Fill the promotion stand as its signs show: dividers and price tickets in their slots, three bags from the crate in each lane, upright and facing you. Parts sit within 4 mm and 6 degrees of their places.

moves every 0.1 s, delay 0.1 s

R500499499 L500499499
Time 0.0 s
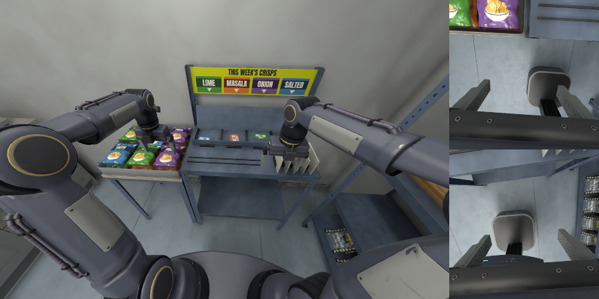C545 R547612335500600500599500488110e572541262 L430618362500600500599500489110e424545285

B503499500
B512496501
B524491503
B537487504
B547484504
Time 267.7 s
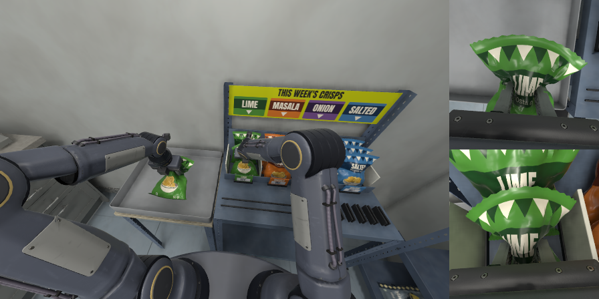C545 R526658391509583555599498487032e541559302 L443638349503597526599500489032e421541269

R501473498
R500463498
R500458497
R499457494
R499460490
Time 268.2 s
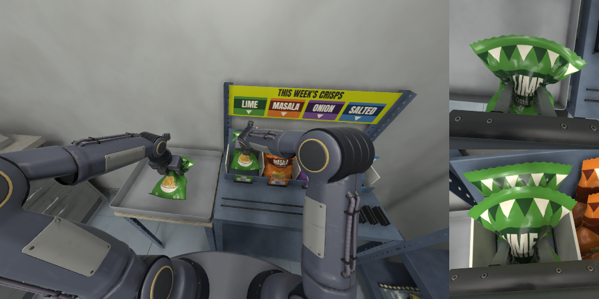C545 R526641390509583555599498487032e546553296 L443638349503597526599500489032e421541269

R497467478
R496477463501500500500
R495487448502499501500
R496494440
R507498440498500501500
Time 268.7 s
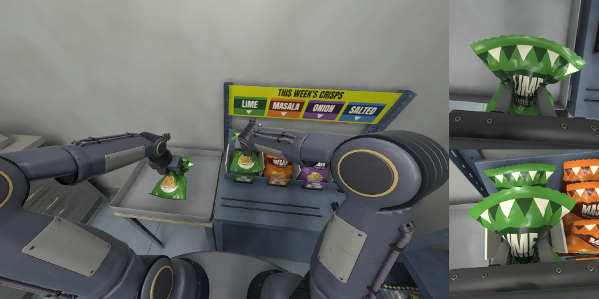C545 R524629373508582556599499488032e551544281 L443638349503597526599500489032e421542270

R518501442494500501500
R535503449490500502500
R546504455486500502500
R554505457484500502500
R554504458484500501500
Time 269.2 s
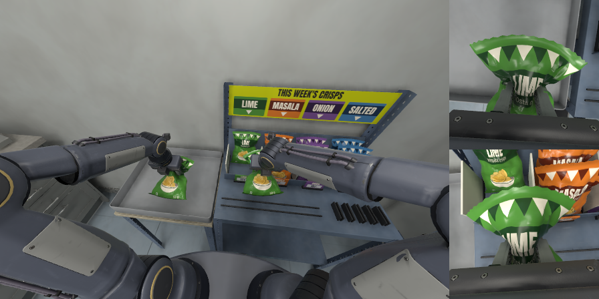C545 R536629348505589546599500488032e565539261 L443638350503597526599500489032e421542270

R555504458484500501500
R552504460485500502500
R544503466487500502500
R533502475490500501500
R518500486
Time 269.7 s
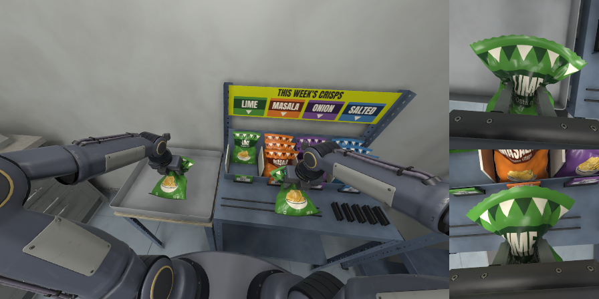C545 R563632326501598520599501488032e576540246 L443638350503597526599500489032e421542270

hold
R501499499
hold
hold
hold
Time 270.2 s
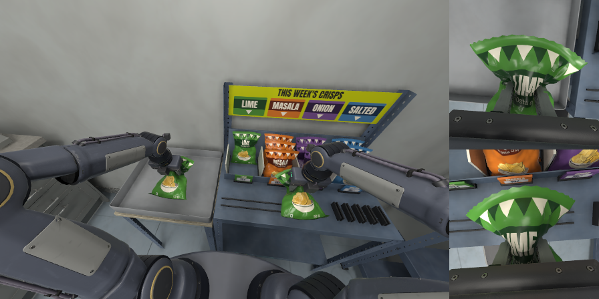C545 R566632324502598517599500488032e577541244 L443638350503597526599500489032e421542270

hold
R499500499
hold
hold
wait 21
L514497500502500500500
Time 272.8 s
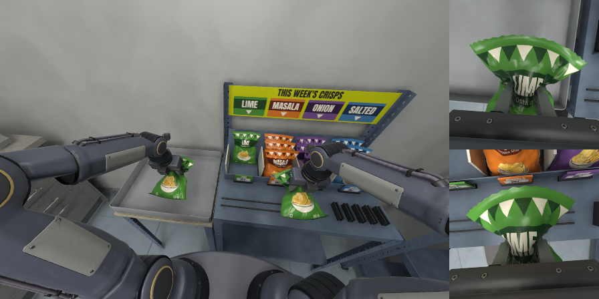C545 R566632324502598518599500488032e577541245 L443638350503597526599500489032e421542270

L530495503504500500500
L548494505506500500500
L559492506507500499500
L565491507508501498500
L567491507509501498500
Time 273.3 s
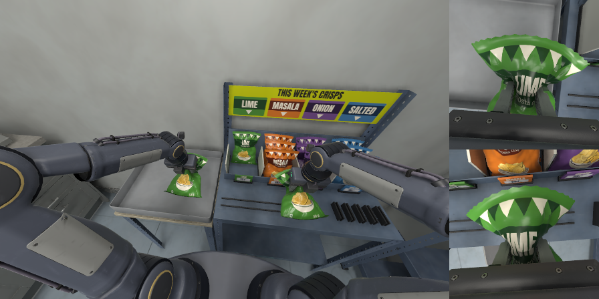C545 R566632324502598518599500488032e577541245 L461636352503594533599501489032e424541274

L567491507509500499500
L568490507509500499500
L568490508509500498500
L567491508509500498500
L564491510510500498500
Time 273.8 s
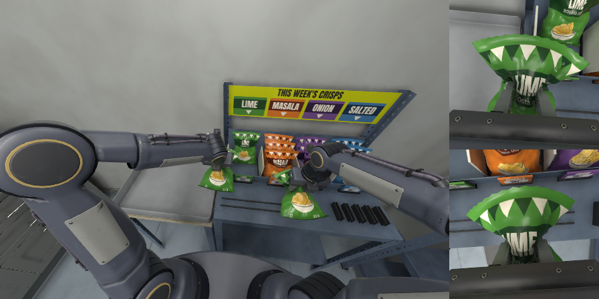C545 R566632324502598518599500488032e577541244 L496631356505588547599500488032e438542286

L557492514512500499500
L542493524517500498500
L528494534522500497500
L515494543526500497500
L507495547528500497500e532510507
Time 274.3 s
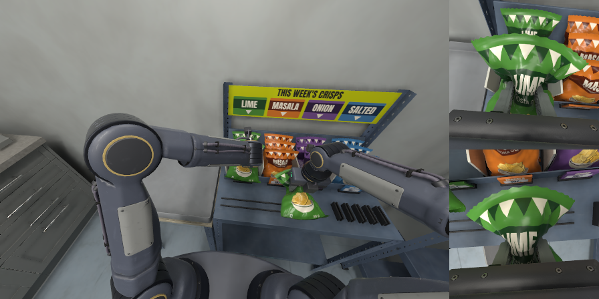C545 R566632324502598518599500488032e577541244 L522628366508573568599500489032e459544293

L503497546528501497500e530514513
L502501542526501497500
L502511530520501497500
L499523518513500498500
L497532509
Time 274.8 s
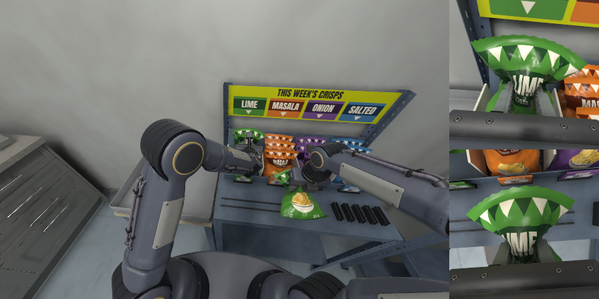C545 R566632324502598518599500488032e577541244 L526629388511536593599500488032e475552299

L497536505
L498531506
L499523509
L499515510
L499511508
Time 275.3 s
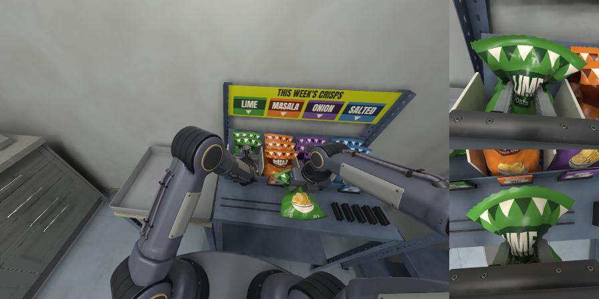C545 R566632324502598518599500488032e577541244 L526645392511531594599500488032e482563309

L499508505
L499507501501500500500
L499504494504500499500e508505500
L498500488507500499540
L497498486507500499540
